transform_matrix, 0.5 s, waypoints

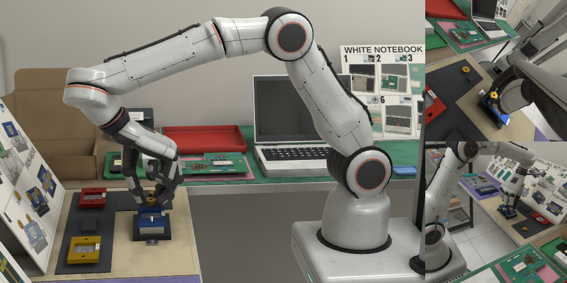R 527 15 61, 1 -2 -100, -96 -30 0, 16, tips 21 47 177, 34 85 178, 8 84 178, -15 61 79, -31 60 72. Base. Camera 549 1448 648, -10 -95 -31, -99 11 1
matrix: 0.296 -0.955 0.010 0.527 -0.955 -0.296 -0.016 0.015 0.019 -0.005 -1.000 0.061; gripper: 0.016; thumb: 0.021 0.047 0.177; index: 0.034 0.085 0.178; middle: 0.008 0.084 0.178; ring: -0.015 0.061 0.079; little: -0.031 0.060 0.072
base: 0.000 0.000 0.000

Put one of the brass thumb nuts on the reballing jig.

matrix: -0.441 -0.897 -0.005 0.527 -0.897 0.441 -0.004 0.015 0.006 0.003 -1.000 0.060; gripper: 0.020; thumb: 0.021 0.046 0.177; index: 0.034 0.086 0.178; middle: 0.008 0.086 0.178; ring: -0.015 0.062 0.079; little: -0.030 0.059 0.073
